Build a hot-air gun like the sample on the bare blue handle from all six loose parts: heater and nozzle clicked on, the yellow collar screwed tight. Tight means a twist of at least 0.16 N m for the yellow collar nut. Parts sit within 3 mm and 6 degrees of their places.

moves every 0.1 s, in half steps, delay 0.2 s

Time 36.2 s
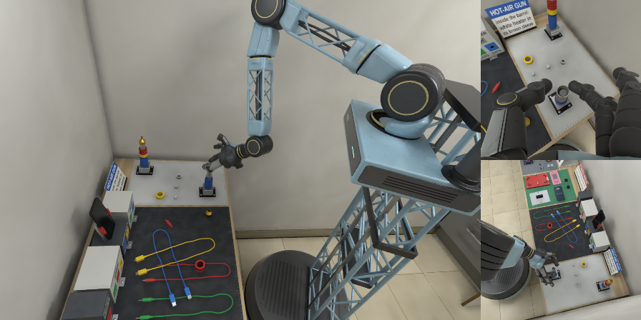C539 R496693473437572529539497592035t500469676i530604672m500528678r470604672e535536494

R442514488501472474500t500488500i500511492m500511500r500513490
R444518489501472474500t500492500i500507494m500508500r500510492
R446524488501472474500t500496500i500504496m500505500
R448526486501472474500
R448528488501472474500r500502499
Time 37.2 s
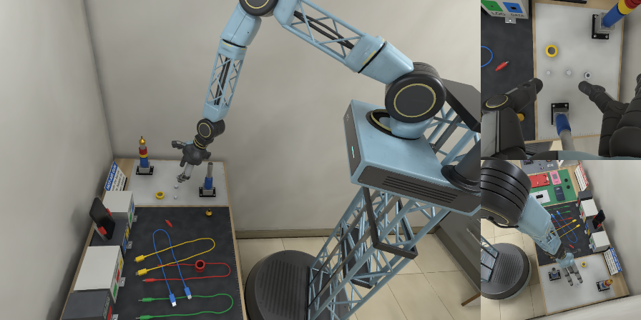C539 R467707466468595504483490598064t500455676i530624657m500543678r470623658e521529467

R453538488503474473500
R455540487501472474500
R456538491502472476500
R459540492502474478500
R457542488503476480500
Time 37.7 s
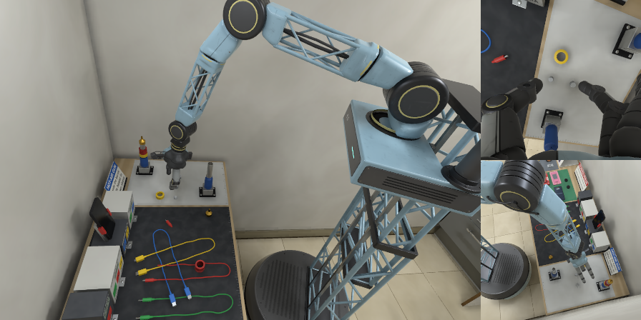C539 R457716463487599500460495591064t500455676i530624657m500543678r470623658e513542451

R459546488503480484500
R467542491501488491500
R475534497500494496500
R486518497
hold
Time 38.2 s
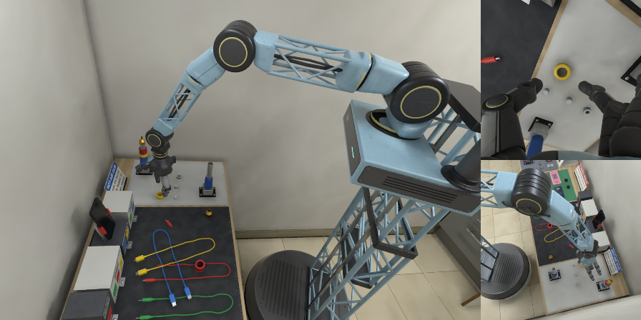C539 R448726461500600500446501584064t500455676i530624657m500543678r470623658e510561445

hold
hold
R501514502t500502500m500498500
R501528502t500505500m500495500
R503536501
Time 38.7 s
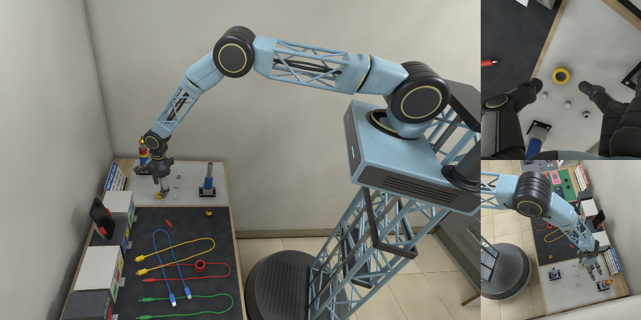C539 R447729460500600500446500584063t500456676i530624657m500542678r470623658e509563444

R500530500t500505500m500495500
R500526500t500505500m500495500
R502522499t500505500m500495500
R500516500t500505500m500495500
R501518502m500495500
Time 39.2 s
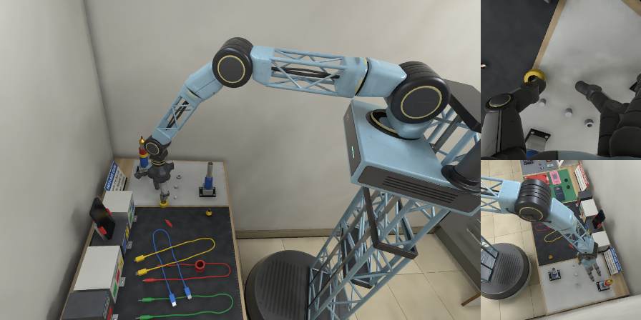C539 R447735460500600499446501584050t500462675i530624657m500535678r470623658e510570444

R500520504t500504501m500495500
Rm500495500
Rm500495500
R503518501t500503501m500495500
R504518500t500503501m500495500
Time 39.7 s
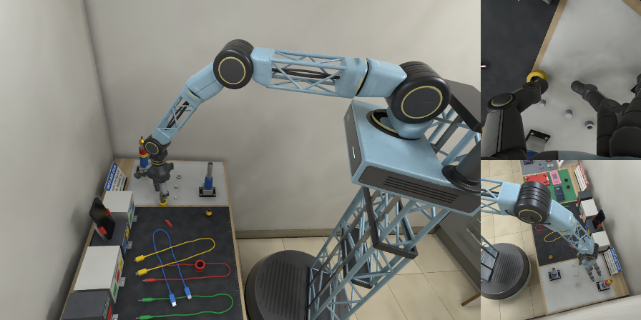C539 R447735460501600498446502584037t500467675i530624657m500527678r470623658e510572446

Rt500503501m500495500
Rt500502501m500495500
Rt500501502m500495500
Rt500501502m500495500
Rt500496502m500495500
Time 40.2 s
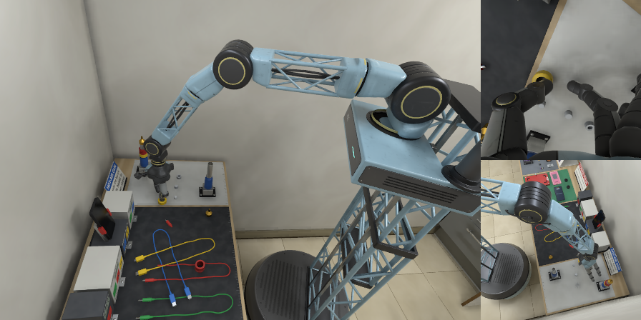C539 R447736460500600499446501584023t500474674i530624657m500520678r470623658e510572445

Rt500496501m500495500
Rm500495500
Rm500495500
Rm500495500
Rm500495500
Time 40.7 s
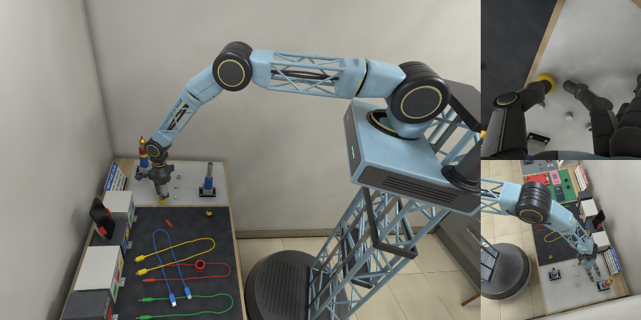C539 R447738460500600500446500584018t500472676i530624657m500513678r470623658e510573445

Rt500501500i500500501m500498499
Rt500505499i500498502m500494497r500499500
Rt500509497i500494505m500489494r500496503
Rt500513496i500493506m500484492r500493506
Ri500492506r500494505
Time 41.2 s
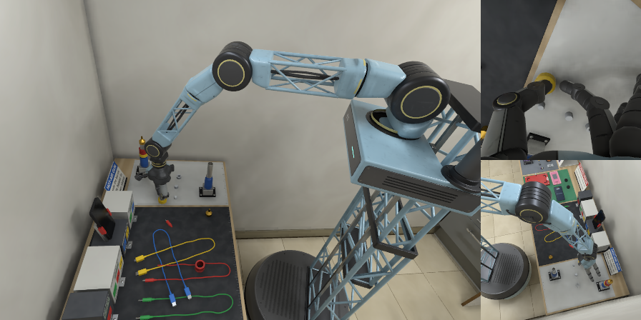C539 R447738460500600500446500584006t500475675i530622659m500504675r470619662e510573444

R501498497t500508498i500495504m500491496
R507486491500494500500t500502500i500501499m500497499r500501499
R513472482500486500500t500499500i500505496m500501500r500503497
R513466482500474500500t500498500r500504497
R511468485502466499500m500501500r500501500
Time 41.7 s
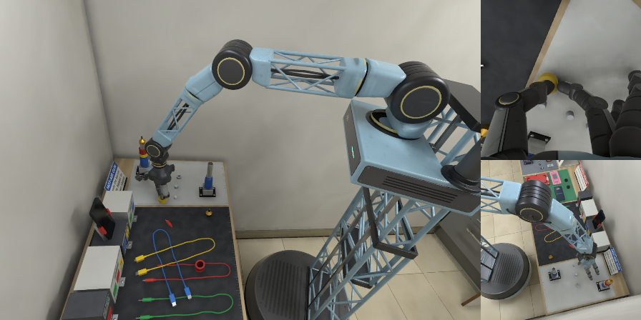C539 R449734458500600500441500581005t500476675i530619662m500504675r470615665e510569444

R509472490502466499500t500498500m500501500r500498502
R507472489500470500500t500496500m500503500r500500501
R509480490499478498500t500491500i500502499m500511501r500504497
R507488491499486498500t500486500i500503498m500519502r500507495
R507498491t500482500i500502498m500523502
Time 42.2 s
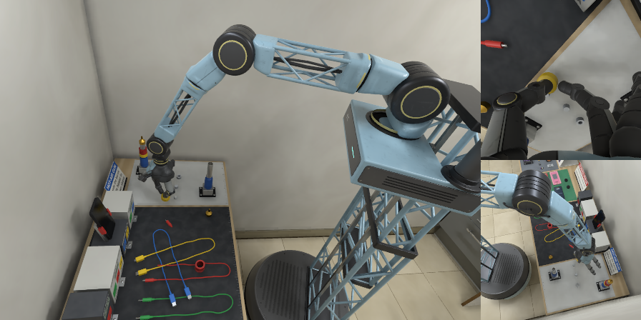C539 R451728455500600500423499564013t500471675i530621660m500508675r470616664e510559444

R502500495500498500500t500480500i500501499m500521502r500506495
Rt500479499i500502498m500517501
Rt500479499i500505496m500514501r500503497
Rt500484499
Ri500502498m500506500
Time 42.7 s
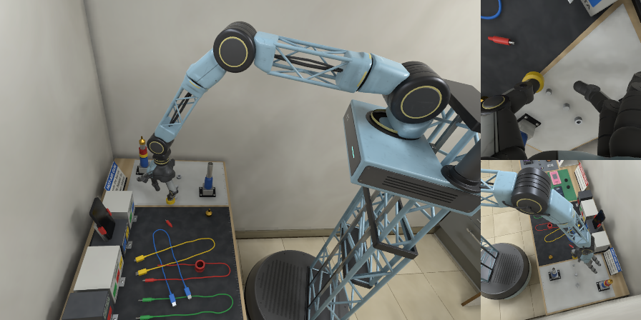C539 R452727454500600500421500561070t500444675i530623659m500537678r470624658e509559444

Rt500497500
Rt500502501
Rt500505501
Rt500506501
Rt500507501
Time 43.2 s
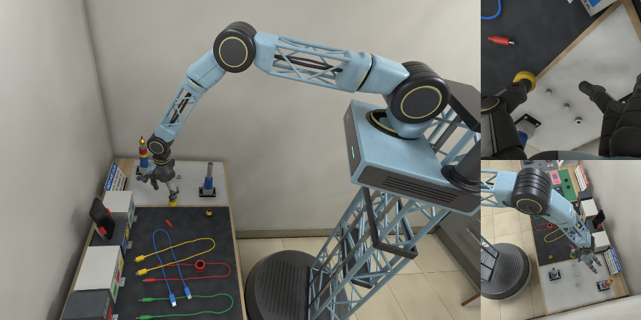C539 R452727454500600500421500561083t500437675i530625657m500543678r470624657e509559444

Rt500507501
Rt500507500
Rt500506500
hold
Rt500503500
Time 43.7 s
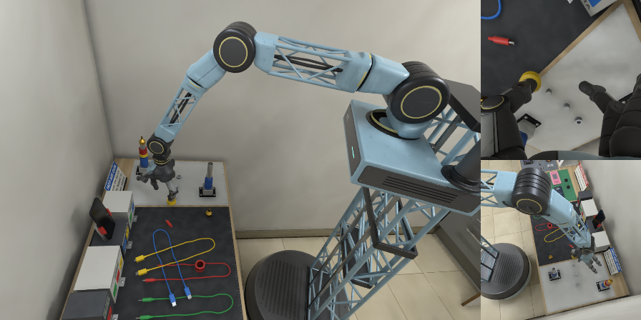C539 R452727454500600500421500561073t500447676i530625657m500543678r470624657e509559444

hold
hold
hold
Rt500500501
Rt500499500
R506500500500496500500
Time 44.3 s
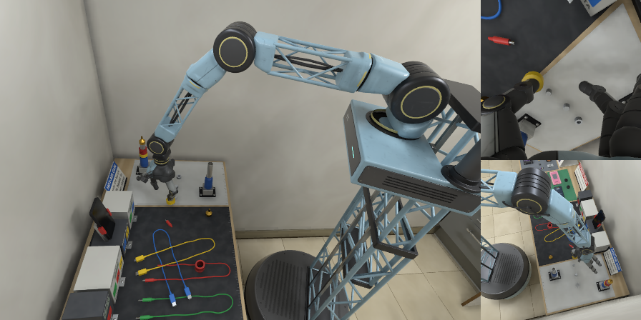C539 R452727454500600500421500561071t500449676i530625657m500543678r470624657e509559444

R521498494500490500500t500499500
R535496491500482500500t500499500
R537492490500472500500
R533490492500464500500t500499500
R528490494500462500500
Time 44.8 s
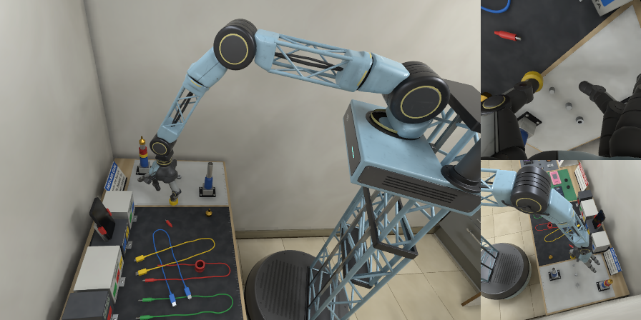C539 R457727453500600500416500554072t500448676i530625657m500543678r470624657e510555445

R521490494499460498500t500499500
R518490496499460498500t500499500
R516490496499460498500
R514490497500462500500
R514488497500462500500
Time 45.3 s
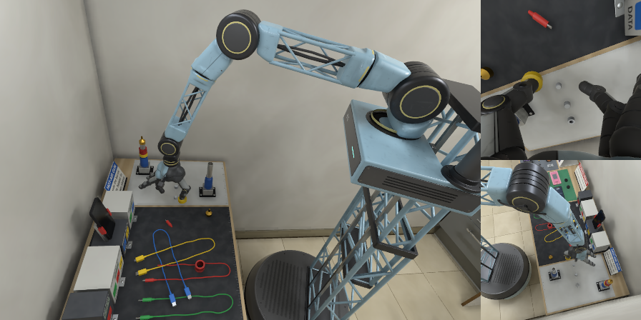C539 R463725451500600500402500521073t500447676i530625657m500543678r470624657e511550448

R514488497500460500500
R512486498500460500500
R513486495500462500500
R511488496499462498500
R512496498499460498500
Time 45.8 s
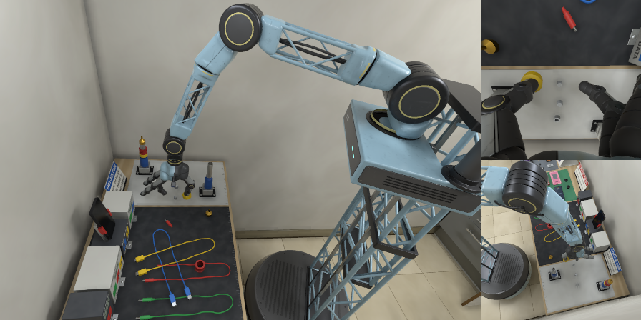C539 R466721451500600500401500485073t500447676i530625657m500543678r470624657e512546451

R509506501500462500500
R506518498500466500500t500499499
R504526499500474500500
R500534500500480500500
R501530502500488500500
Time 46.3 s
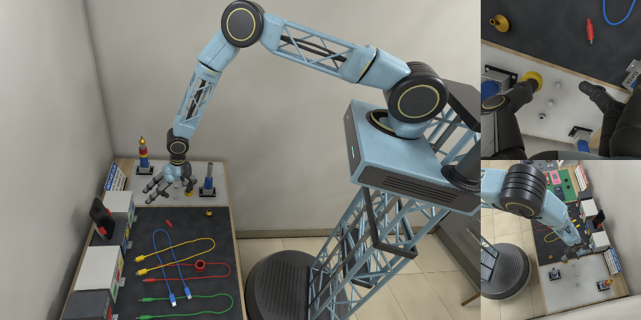C539 R468723450500600500413500451073t500447675i530625657m500543678r470624657e513548455

R500518500500494500500
hold
Rt500501500
Rt500501501
hold
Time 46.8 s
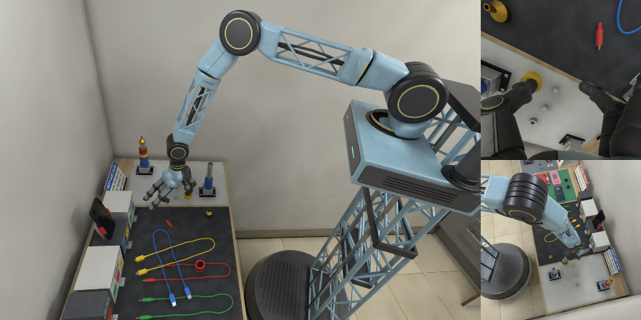C539 R468728450500600500416500446074t500446675i530625657m500543678r470624657e513552456

hold
hold
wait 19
R509498512500494500500
R517496521500486500500t500500499
R518494525500476500500e511496534
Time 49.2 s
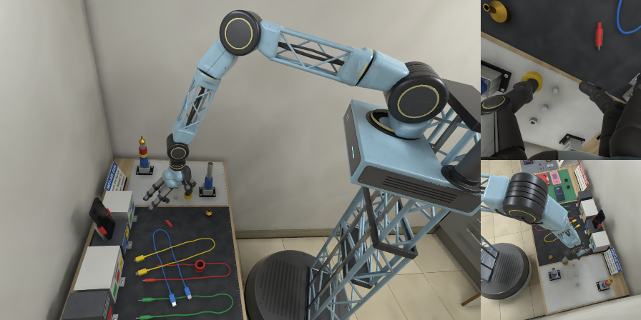C539 R468728450500600500416500446073t500447676i530625657m500543678r470624657e513552456

R517494521500468500500
R513496518500464500500
R510496515500462500500
R509498514500462500500
R509496512500462500500t500500501
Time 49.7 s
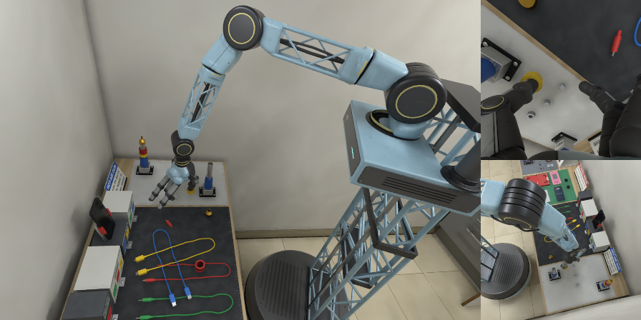C539 R472726455500600500432500426073t500447675i530625657m500543678r470624657e516550464

R509496514500464500500
R509496514500464500500
R509498514500464500500
R510500515500464500500
R513500517500468500500
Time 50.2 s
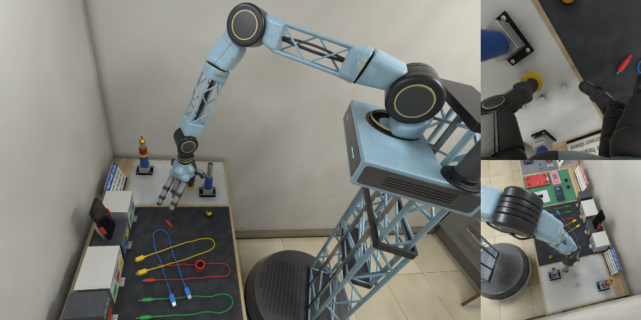C539 R475726459500600500461500408073t500447676i530625657m500543678r470624657e519550471

R513502517500474500500
R513506518500480500500
R515512516500486500500
R511510511500492500500
hold
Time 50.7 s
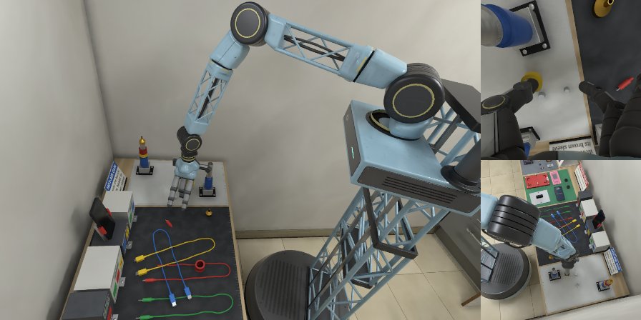C539 R478727463500600500485500401073t500447676i530625657m500543678r470624657e521551476

hold
hold
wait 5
Rt500500499
hold
hold
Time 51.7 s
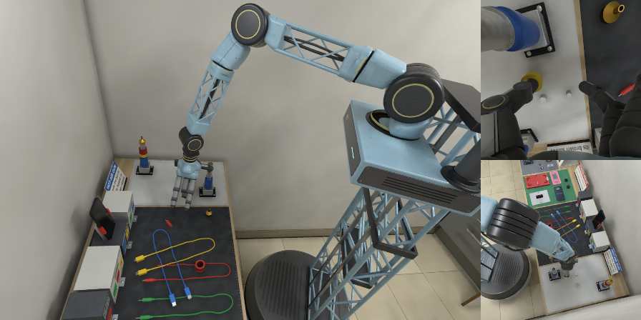C539 R479728464500600500487500401073t500447676i530625657m500543678r470624657e521551477

hold
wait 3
Rt500500501
hold
hold
hold
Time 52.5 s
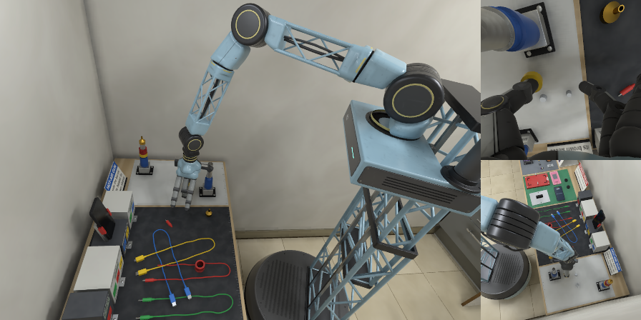C539 R479728464500600500487500401073t500447676i530625657m500543678r470624657e521551477

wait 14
Rt500500499
hold
hold
hold
hold
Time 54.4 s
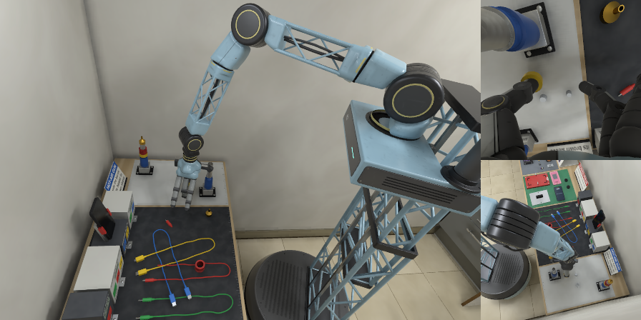C539 R479728464500600500487500401073t500447675i530625657m500543678r470624657e521551477

hold
hold
Rt500500501
hold
hold
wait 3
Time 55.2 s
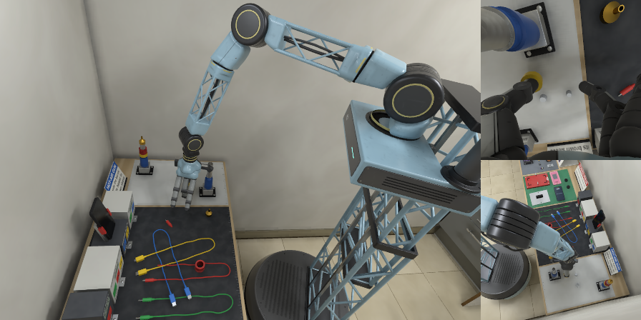C539 R479728464500600500487500401073t500447676i530625657m500543678r470624657e521551477

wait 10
Rt500500499
hold
hold
hold
hold
hold
hold
Rt500500501
hold
hold
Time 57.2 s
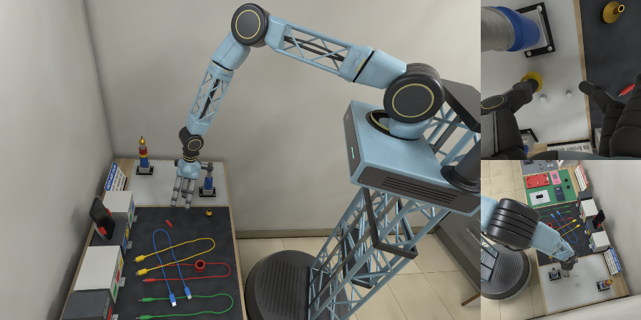C539 R479728464500600500487500401073t500447675i530625657m500543678r470624657e521551477

hold
hold
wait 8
Re490494478
hold
Rt500500499e486492469
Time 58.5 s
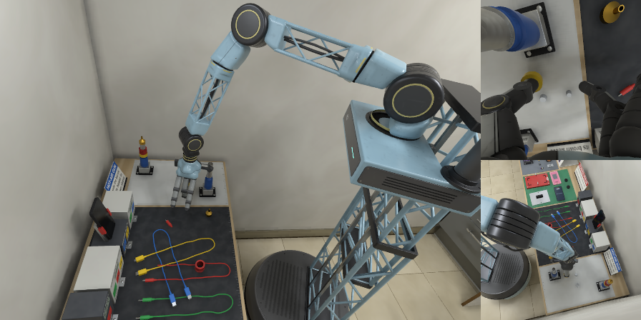C539 R479728464500600500487500401073t500447676i530625657m500543678r470624657e521551475

hold
Re486496469
R486498497
R464494490
R439492485496498500500
